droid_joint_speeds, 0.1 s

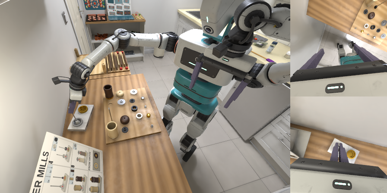R joints 101 33 -114 54 -92 63 49, 707 -379 143, 39 -20 -90, -44 -90 0, 5. L joints 145 34 -106 102 137 -98 65, 345 140 382, 0 0 -100, 0 -100 0, 128. Torso joints 393. Base. Camera 774 202 719, -53 -46 -71, -69 73 4

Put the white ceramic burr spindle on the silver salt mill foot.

[0.01, 0.01, 0.00, 0.03, -0.01, 0.00, 0.02, 0.83, 0.01, 0.01, 0.00, 0.01, 0.00, 0.00, 0.00, 0.00, 0.000, 0.000, 0.000, 0.00]
